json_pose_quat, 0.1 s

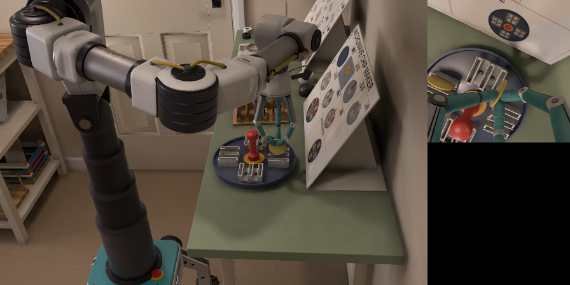R 503 -83 957, 0 0 -100, -13 -99 0, 2, tips 0 -7 200, 5 5 199, -6 5 199. Base. Camera 498 -1119 1680, -12 81 -57, 99 9 -9
{"arm": {"position": [0.503, -0.083, 0.957], "rotation": [0.000, 0.998, -0.064, -0.001], "gripper": 0.002, "thumb": [0.000, -0.007, 0.200], "index": [0.005, 0.005, 0.199], "middle": [-0.006, 0.005, 0.199]}, "base": [0.000, 0.000, 0.000]}

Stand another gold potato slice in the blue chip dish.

{"arm": {"position": [0.503, -0.085, 0.949], "rotation": [0.000, 0.999, -0.038, -0.001], "gripper": 0.000, "thumb": [0.000, 0.001, 0.197], "index": [0.001, -0.002, 0.197], "middle": [-0.003, -0.001, 0.197]}}
